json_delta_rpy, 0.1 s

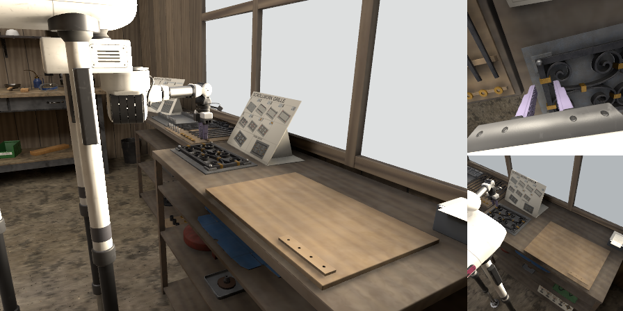R 689 472 62, -1 1 -100, 2 -100 -1, 34. Base. Camera 34 -1001 434, 47 84 -28, 87 -49 1

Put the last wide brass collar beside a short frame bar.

{"arm": {"position": {"x": 0.3, "y": -0.3, "z": 13.1}, "grip": 0.63}}
